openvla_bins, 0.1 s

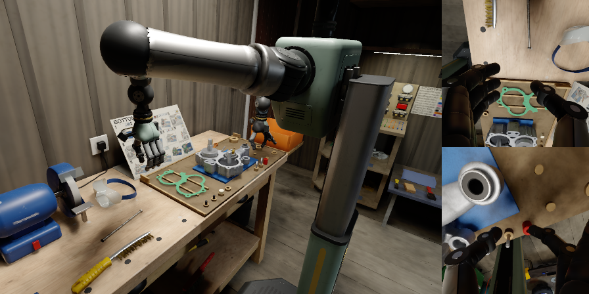R 202 -5 1337, -3 92 39, 85 -18 50, 37, tips 0 -28 145, 23 101 131, 0 26 146, -23 99 133. L -253 50 853, -4 92 40, -79 -27 55, 42, tips 0 31 144, 23 -30 146, 0 -29 146, -23 -29 146. Base. Camera 632, 4 -91 -40

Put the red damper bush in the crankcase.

137 136 126 128 132 130 81 128 128 128 128 128 128 128 128 128 128 128 128 128 128 128 128 128 128 85 128 128 128 128 128 128 128 128 128 128 128 128 128 128 128
